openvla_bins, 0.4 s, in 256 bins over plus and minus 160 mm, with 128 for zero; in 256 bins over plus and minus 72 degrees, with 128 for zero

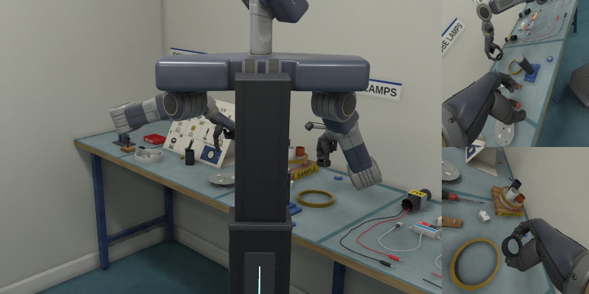R 399 54 2107, 1 95 32, -8 -32 94, 47, tips 15 16 124, 24 78 125, 6 78 125, -10 42 56, -22 41 52. L 25 5 2002, 0 95 31, -100 2 -4, 52, tips 15 -13 124, 24 -81 125, 6 -80 125, -10 -40 66, -21 -39 60. Base. Camera 858, 0 -95 -31

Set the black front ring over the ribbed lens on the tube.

57 112 68 128 119 125 86 128 128 128 128 128 128 128 128 128 128 128 128 128 128 128 128 128 128 128 128 128 138 128 128 128 128 128 128 128 128 128 128 128 128 128 128 128 128 128 128
